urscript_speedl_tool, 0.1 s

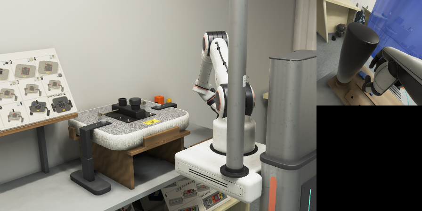R 366 687 1858, 10 99 8, 88 -4 -48, 18, tips 24 39 155, 24 94 157, 9 62 105, -14 57 93, -31 55 84. Base. Camera 748, -1 27 96, 100 3 0

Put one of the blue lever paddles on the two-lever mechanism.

speedl(in_tool([-0.011, -0.002, 0.048, 0.00, 0.00, 0.00]), a=5)
rq_move(222)
set_thumb([0.000, 0.000, 0.000])
set_index([0.000, 0.000, 0.000])
set_middle([0.000, 0.000, 0.000])
set_ring([0.000, 0.000, 0.000])
set_little([0.000, 0.000, 0.000])
set_base([0.000, 0.000, 0.00])
